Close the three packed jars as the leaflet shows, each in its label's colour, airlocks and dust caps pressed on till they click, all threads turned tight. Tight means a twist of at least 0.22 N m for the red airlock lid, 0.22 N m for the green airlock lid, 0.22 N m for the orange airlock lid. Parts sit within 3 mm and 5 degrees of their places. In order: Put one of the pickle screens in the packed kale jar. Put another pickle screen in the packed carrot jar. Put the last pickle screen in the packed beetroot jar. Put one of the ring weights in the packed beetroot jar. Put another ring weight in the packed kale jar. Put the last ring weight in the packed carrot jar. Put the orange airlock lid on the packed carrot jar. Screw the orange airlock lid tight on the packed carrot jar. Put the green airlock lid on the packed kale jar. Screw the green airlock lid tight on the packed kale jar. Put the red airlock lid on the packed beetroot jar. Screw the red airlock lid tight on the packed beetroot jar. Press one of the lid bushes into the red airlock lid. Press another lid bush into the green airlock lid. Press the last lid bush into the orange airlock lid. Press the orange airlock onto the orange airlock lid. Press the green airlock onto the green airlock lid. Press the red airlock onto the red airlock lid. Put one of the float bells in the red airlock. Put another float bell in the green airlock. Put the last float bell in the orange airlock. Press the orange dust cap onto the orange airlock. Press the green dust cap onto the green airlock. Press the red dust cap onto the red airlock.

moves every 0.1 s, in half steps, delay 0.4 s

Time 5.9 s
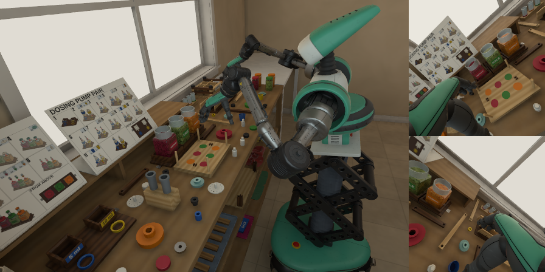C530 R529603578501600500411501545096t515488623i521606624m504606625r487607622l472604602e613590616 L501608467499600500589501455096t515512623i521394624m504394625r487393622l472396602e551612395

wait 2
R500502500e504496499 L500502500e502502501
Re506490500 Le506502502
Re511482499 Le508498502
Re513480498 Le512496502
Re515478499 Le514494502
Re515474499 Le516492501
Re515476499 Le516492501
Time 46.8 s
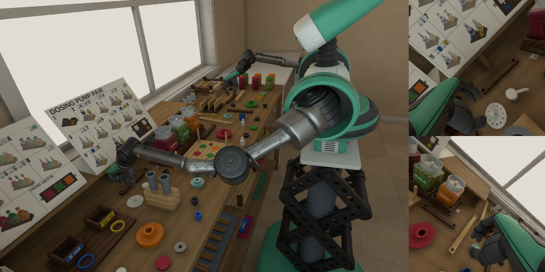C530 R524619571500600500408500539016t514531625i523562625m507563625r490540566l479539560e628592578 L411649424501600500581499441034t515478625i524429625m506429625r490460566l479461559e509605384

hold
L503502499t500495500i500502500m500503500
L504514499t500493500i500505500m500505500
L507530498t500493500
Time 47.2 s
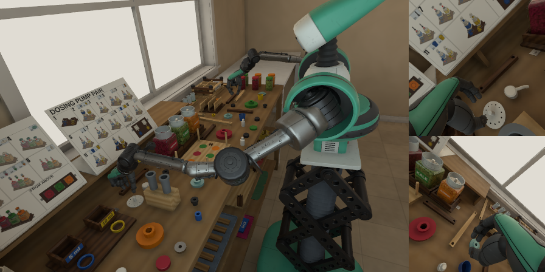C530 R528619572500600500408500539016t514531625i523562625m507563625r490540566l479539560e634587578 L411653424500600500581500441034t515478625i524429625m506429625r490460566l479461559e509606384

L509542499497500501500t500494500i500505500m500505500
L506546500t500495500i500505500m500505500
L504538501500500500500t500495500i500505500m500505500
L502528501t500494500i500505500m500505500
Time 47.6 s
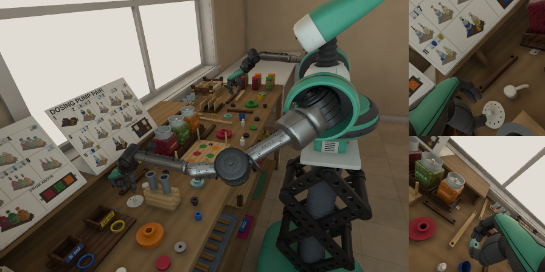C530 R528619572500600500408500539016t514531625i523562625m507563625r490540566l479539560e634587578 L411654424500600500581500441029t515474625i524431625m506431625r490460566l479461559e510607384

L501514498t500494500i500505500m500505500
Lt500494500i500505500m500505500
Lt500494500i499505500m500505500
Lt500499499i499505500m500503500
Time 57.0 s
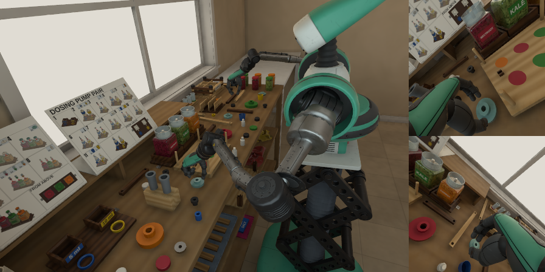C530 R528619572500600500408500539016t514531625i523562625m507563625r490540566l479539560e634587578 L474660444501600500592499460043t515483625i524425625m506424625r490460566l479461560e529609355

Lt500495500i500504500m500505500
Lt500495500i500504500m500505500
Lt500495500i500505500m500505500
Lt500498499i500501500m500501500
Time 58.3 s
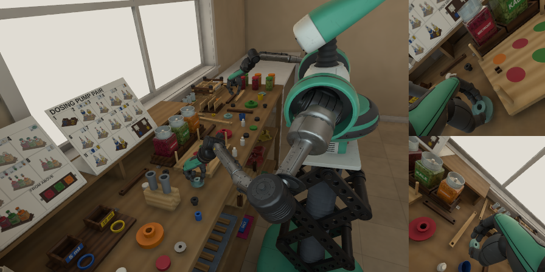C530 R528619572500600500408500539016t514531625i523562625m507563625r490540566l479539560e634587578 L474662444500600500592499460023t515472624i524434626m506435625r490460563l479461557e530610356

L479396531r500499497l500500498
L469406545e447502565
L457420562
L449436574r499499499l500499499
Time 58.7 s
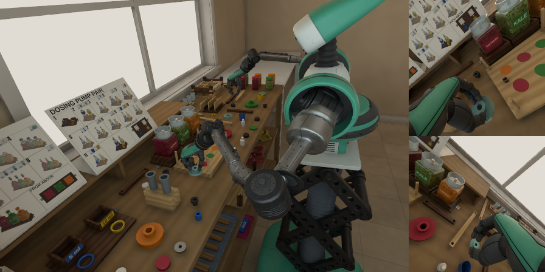C530 R528619572500600500408500539016t514531625i523562625m507563625r490540566l479539560e634587578 L473645445500600500592500460023t515473624i524434625m506435625r490460560l479460554e527606356

L443454585
L438468587
L438476589r500498499l500499499
L438480589501498504500
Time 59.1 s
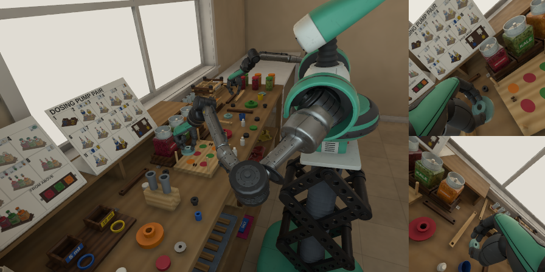C530 R528618572500600500408500539016t514531625i523562625m507563625r490540566l479539560e634587578 L467626453500600500592500460023t515473624i524434625m506435625r490459557l479460552e517606368

L437480591
L436482589
L440482582
L448486571
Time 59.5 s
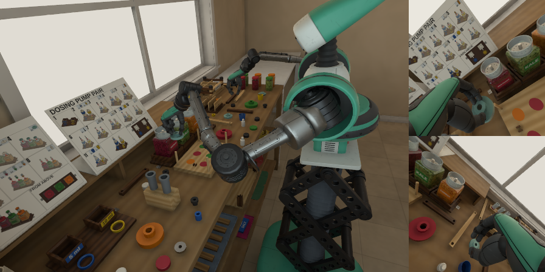C530 R528619572500600500408500539016t514531625i523562625m507563625r490540566l479539560e634587578 L455618471501600499592499460023t515473624i524434625m506435625r490458557l478459551e507605390

L458488558
L467492544
L480494523
hold
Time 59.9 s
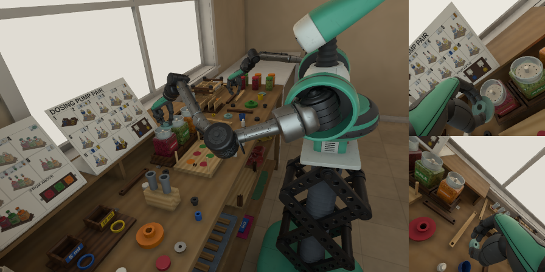C530 R528619572500600500408500539016t514531625i523562625m507563625r490540566l479539560e634587578 L442615490501600499592499461023t515473624i524434625m506435625r490457556l478458551e503598412

hold
L499502497
L498504499502500501500
L498516499504500499500
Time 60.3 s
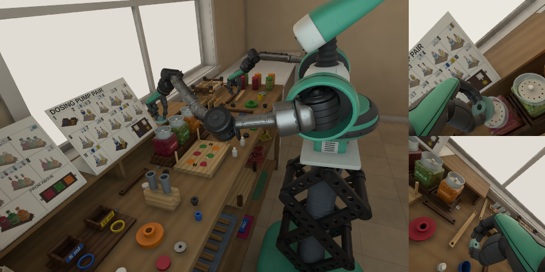C530 R528619572500600500408500539016t514531625i523562625m507563625r490540566l479539560e634587578 L435613500501600499592499460023t515473624i524434625m506435625r490457556l478458551e504592424

L499530497507500498500
L497540497507500498500e501520484
L497544497e500518485
L499534497
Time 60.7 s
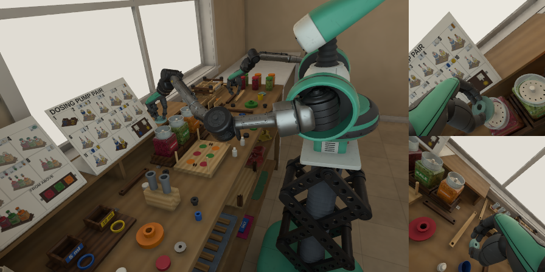C530 R528619572500600500408500539016t514531625i523562625m507563625r490540566l479539560e634587578 L435613499500600500592500461023t515473624i524434625m506435625r490457556l478458551e504592424

L503524499
L500514500500500500500
L500514500
L500514500
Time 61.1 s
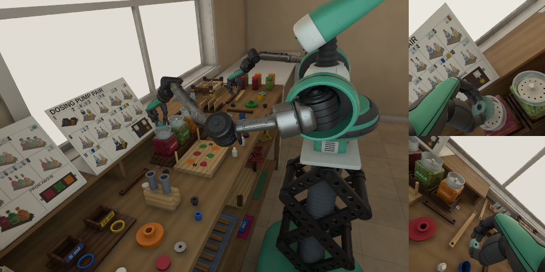C530 R528619572500600500408500539016t514531625i523562625m507563625r490540566l479539560e634587578 L434621499501600504592501461023t515473624i524434625m506435625r490457556l478458551e504596421

L500512500t499489497
L500514500
L501512503
L502506501
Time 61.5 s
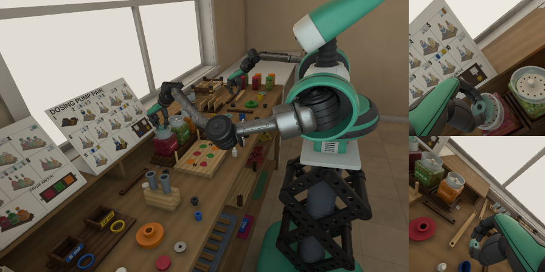C530 R528619572500600500408500539016t514531625i523562625m507563625r490540566l479539560e634587578 L434625499501600504592500461023t515473624i524434625m506435625r490457556l478458551e505598420

L500500500
hold
Lt502489497i500506498
hold
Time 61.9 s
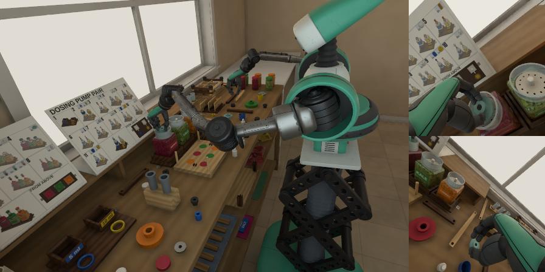C530 R528619572500600500408500539016t514531625i523562625m507563625r490540566l479539560e634587578 L434628499501600504592500461023t514473624i524434625m506435625r490457556l478458551e505599420

hold
Lt500494499i499503499m500503499
Lt499500500i499500500m500500501
Lt499501500i499499500m500499500
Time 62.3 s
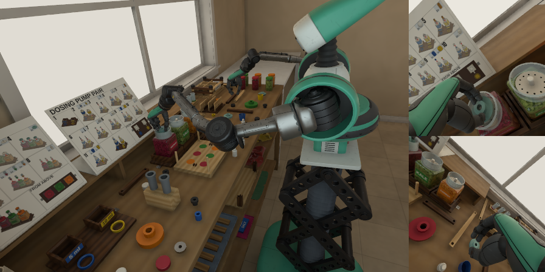C530 R528619572500600500408500539016t514531625i523562625m507563625r490540566l479539560e634587578 L434629499501600504592500461023t514473624i524434625m506435625r490457556l478458551e505600420

Lt500501500i500498500m500498500
Lt500502500i500498500m500498499
Li500497500m500497500r500501501l500501501
Lr500501502
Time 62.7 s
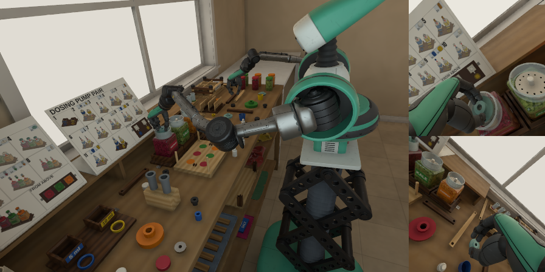C530 R528619572500600500408500539016t514531625i523562625m507563625r490540566l479539560e634587578 L434629499501600504592501461024t514474624i524434625m506434625r490457556l478458551e505600420

Lt501501500m500498500r500502506l501502505
Lr500501504l501501504
Lr500503504
R499500504t501497500i500502500m500502500 L501496498r500502503l501502503
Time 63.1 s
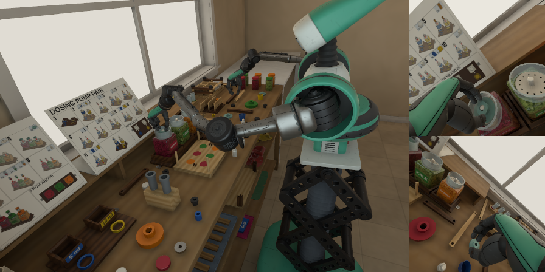C530 R528619572500600500408500539016t514531625i523562625m507563625r490540566l479539560e634587578 L434628499501600504592501461029t514475624i524432625m506432625r490457556l478459551e505599420

R493506521t501492500i500508500m500508500 L503482497r500501503l501501503
R486512544t500487500i500513500m500513500 L506466489
R479520571t500484500i500516500m500515500 L516464463r500499501
R474530586 L526470433498500499500r500499501l500500501
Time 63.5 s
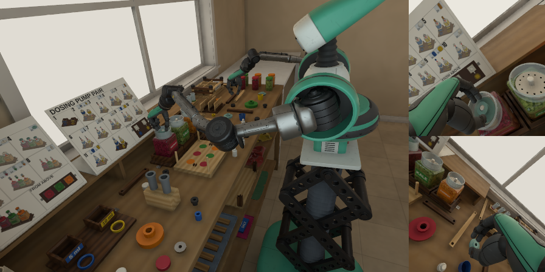C530 R528619572500600500408500539016t514531625i523562625m507563625r490540566l479539560e634587578 L434628499501600504592501461031t515476624i524430625m507430625r490460561l479460555e505599420

R474544588 L535480410r500499501l500500501
R473556584 L540488402r500499501l500500501
R478572575e473526498 L541496398496500499500r500500501
R483584560 L541498398
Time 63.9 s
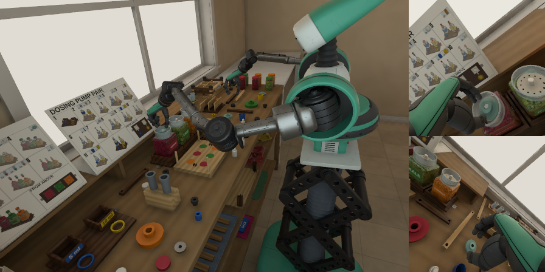C530 R526621580500600500408500539040t515520625i523575626m507575625r490540566l479539560e632589578 L436623496501600504592501461031t515476624i524430625m507430625r490461564l479461558e504599417

R488588542 L543498398
R494586525 L543498398497502497500e529496398
R498570512 L541498398e535490398
R499554502 L542498396
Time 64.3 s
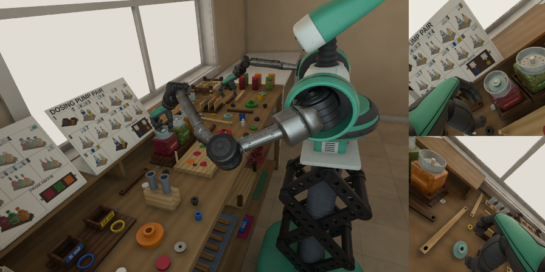C530 R520633598500600499408501539052t515513625i523581625m507580625r490540566l479539560e626596577 L444620477500600503592501461031t515476624i524430625m507430625r490460566l479461559e505604397

R500530500 L541500398499500497500
R500510500 L541500400
L538500407
L535498417
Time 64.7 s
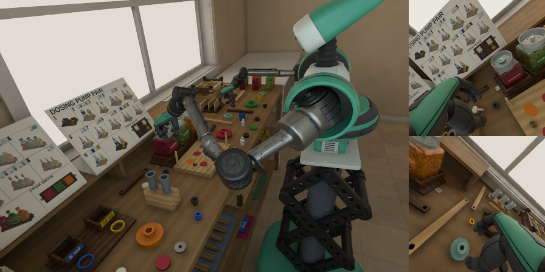C530 R518650604500600499408500539052t515513625i523581625m507580625r490540566l479539560e623602576 L452619456500600501592501460031t515476624i524430625m507430625r490460566l479461559e511604376

R500498500501500498500 L528498433499500497500
L520500450
R500500500 L511500472
hold
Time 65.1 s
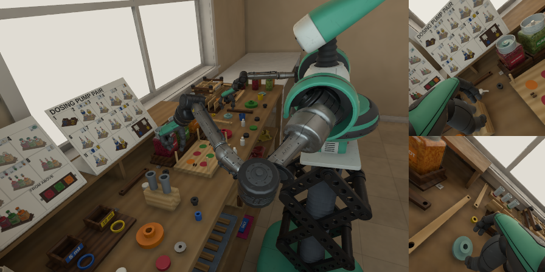C530 R518654604500600500408500539052t515513625i523581625m507580625r490540566l479539560e623603575 L460619435499600501592501460031t515476624i524430625m506430625r490460566l479461559e524598355

hold
hold
R501514498t500505500i500497500m500497500
R499528497499502502500t500507500i500495500m500495500
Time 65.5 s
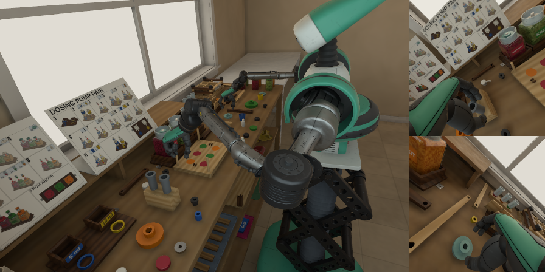C530 R518654604501600500408500539052t515513625i523581625m507580625r490540566l479539560e623603575 L465618425500600500592500460031t515476624i524430625m506430625r490460566l479461559e533586344

R499540497i500495500
R500540500t500505500i500495500m500495500
R500536500t500504500i500495500m500495500
R500526500t500504500i500495500m500495500
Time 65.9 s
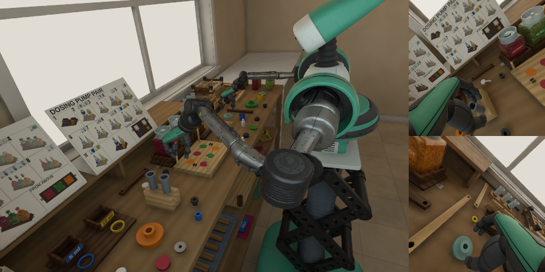C530 R518655604501600500408500539051t515514625i523580625m507580625r490540566l479539560e623603575 L465618425500600500592500460031t515476624i524430625m506430625r490460566l479461559e533586344

R500512500t500504500i500495500m500495500
Rt500505500i500495500m500495500
Rt500505500i500495500m500495500
R500502500t500506500i500495500m500495500
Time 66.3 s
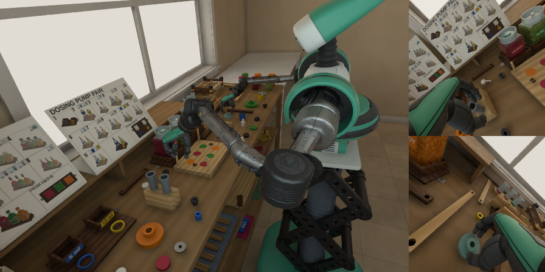C530 R518663604500600500408500540037t515521625i523574625m507573625r490540566l479539560e623606574 L465618425500600500592500460031t515476624i524430625m506430625r490460566l479461559e533586344

Rt500506500i500495500m500495500
Rt500504500i500494500m499500500
Rt500506498i500498499m500498499
Rt500510497i499497498m500496498r500501498l500501498
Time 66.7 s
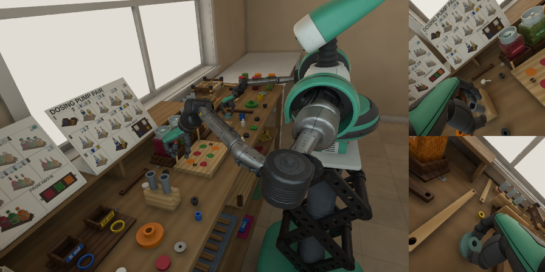C530 R518664604500600500408500540028t515525625i523567626m507567625r490540566l479539560e622607574 L465618424500600500592500460031t515476624i524430625m506430625r490460566l479461559e533586344

Rt501509498i499497499r500500498l500500498
Rt500502500i500499500m500499500r500500499l500500499
Rt500498501i500500501m500501501r500499501l500500501
Rt500497501i500501501m500502501r500500502
Rt500497500i500502500m500503500l500500501
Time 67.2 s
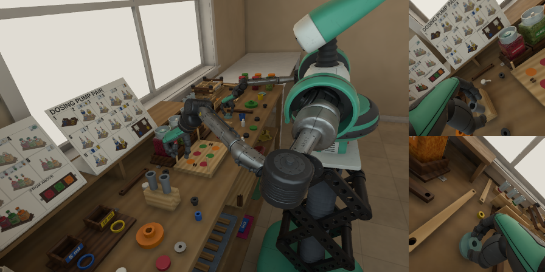C530 R518664604500600500408500540024t515527625i524565625m507566625r490540565l479539559e622607574 L465618425500600500592500460031t515476624i524430625m506430625r490460566l479461559e533586344

Rt500496500i500503500m500503500
Rt500494500i500508500m500506500
Rt500494499i500508499m500503499
Rt500496499
Rt500500499
Rt500503500
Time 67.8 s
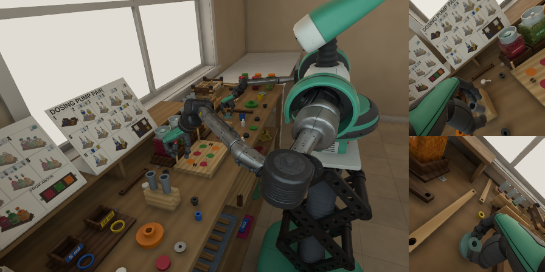C530 R518664604500600500408500540028t515524625i524566626m507569626r490540566l479539559e622607574 L465618425500600500592500460031t515476624i524430625m506430625r490460566l479461559e533586344

Ri500499500
Ri500497500m499501500
Rm499500500
Rt500505499i500499500m500498500r500500499
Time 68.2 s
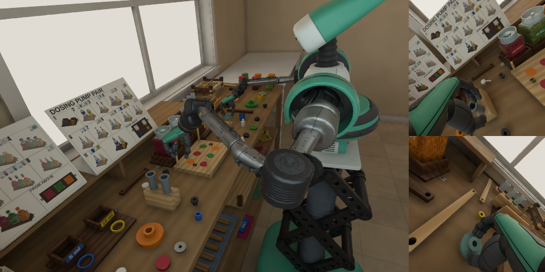C530 R518665604500600500408500540038t515520624i524574625m507571625r490540566l479539559e622607574 L465618425500600500592500460031t515476624i524430625m506430625r490460566l479461559e533586344

Rt501509498i500498500m500495499r500500497l500500498
Rt501510498i500497500m500495499l501500497
Rt501509498i499496499m500495499r500500497
Rt500505500m500498500r500500497l501501497
Ri500499500m500498500r500500497
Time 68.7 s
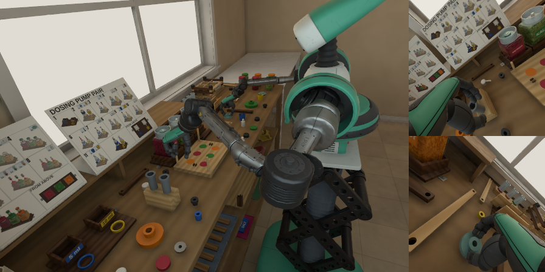C530 R518664604500600500408500540034t515522624i524572625m506571625r490540566l479539559e622607574 L465618425500600500592500460031t515476624i524430625m506430625r490460566l479461559e533586344

Rt500503500r500500497l500500498
Rt500504499m500497499r500500497l500500498
Rt500503499l500500498
Rt499502500i500499500m500497500r499501498
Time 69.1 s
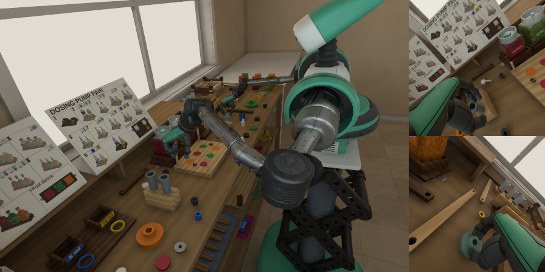C530 R518665604500600500408500540024t516529623i523569624m506568624r490540562l479539556e623607574 L465618425500600500592500460031t515476624i524430625m506430625r490460566l479461559e533586344

Rt500503500r499502500l500501499
Rt500504499i500498500m500496499l500501500
R500502500t500503499i500499500m500497499
Rt500504499l500500501
Rt500505499i500498500m500496499
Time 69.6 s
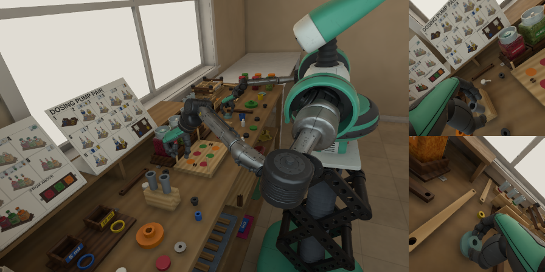C530 R518664604500600500408500540025t516528624i524569625m506567625r490541558l479540553e622607574 L465618425500600500592500460031t515476624i524430625m506430625r490460566l479461559e533586344

Rt500507499r500501499
Rt500508498i500497499m500495498r500501498l500500499
R500498500t500509498m500494498l500501498
R500494500t500510497i499497499r500501498
R500486500
R500480500
Rr500500499
R500494500
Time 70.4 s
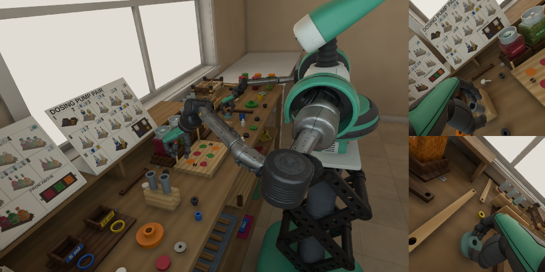C530 R518664603500600500408500540023t516529624i524567625m506567625r490542557l478541552e622607574 L465618425500600500592500460031t515476624i524430625m506430625r490460566l479461559e533586344

R500498500
hold
R500496500
R500480500
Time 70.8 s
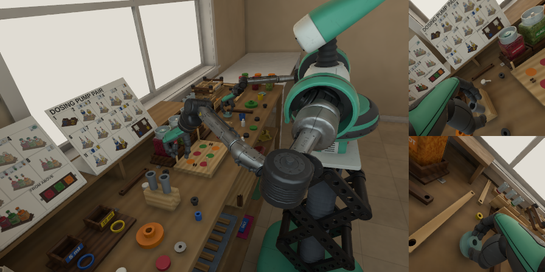C530 R518662604500600500408500540023t516529624i523568625m506567625r490543556l478542551e623606574 L465618425500600500592500460031t515476624i524430625m506430625r490460566l479461559e533586344

R500458500
R501430498
R499410497
R490398491
R483398480
R469402465
